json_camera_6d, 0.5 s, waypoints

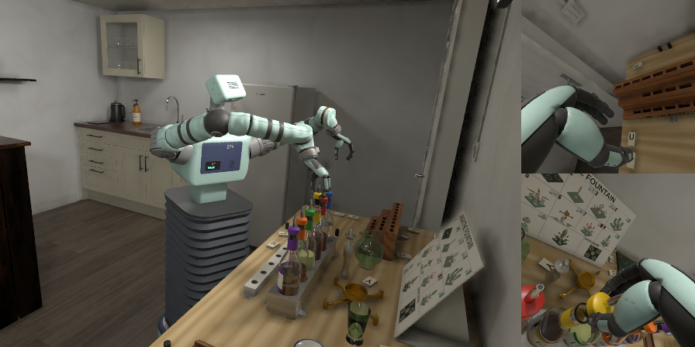R 195 67 1138, -6 97 25, 57 24 -79, 25, tips 13 21 104, 17 58 105, 4 58 105. L 363 -70 1498, -6 96 26, -97 0 -24, 44, tips 13 -11 105, 18 -68 105, 3 -68 106. Base. Camera 1448, 6 -97 -25
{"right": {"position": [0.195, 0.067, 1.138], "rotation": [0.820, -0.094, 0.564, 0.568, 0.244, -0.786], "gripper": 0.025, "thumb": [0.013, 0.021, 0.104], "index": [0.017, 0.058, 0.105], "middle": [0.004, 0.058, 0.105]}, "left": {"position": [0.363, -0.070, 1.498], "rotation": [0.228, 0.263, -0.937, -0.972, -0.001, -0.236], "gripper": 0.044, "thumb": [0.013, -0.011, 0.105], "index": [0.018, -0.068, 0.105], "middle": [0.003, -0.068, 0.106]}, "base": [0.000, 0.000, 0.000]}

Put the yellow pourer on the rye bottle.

{"right": {"position": [0.196, 0.083, 1.140], "rotation": [0.821, -0.094, 0.564, 0.568, 0.244, -0.786], "gripper": 0.010, "thumb": [0.016, 0.048, 0.094], "index": [0.017, 0.039, 0.099], "middle": [0.004, 0.047, 0.101]}, "left": {"position": [0.363, -0.070, 1.498], "rotation": [0.228, 0.263, -0.937, -0.972, 0.000, -0.236], "gripper": 0.045, "thumb": [0.013, -0.011, 0.105], "index": [0.018, -0.068, 0.105], "middle": [0.003, -0.068, 0.106]}, "base": [0.000, 0.000, 0.000]}
